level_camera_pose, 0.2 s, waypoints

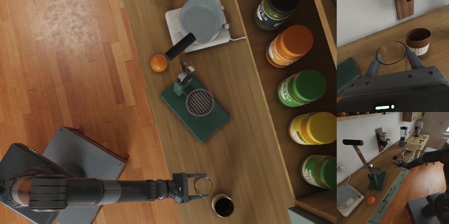R 149 1289 -166, 96 26 5, 5 0 -100, 69. Camera 1383, 1 100 10, 100 -1 0
R537822208596526505505500400069

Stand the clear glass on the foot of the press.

R537819208596526505505500400060
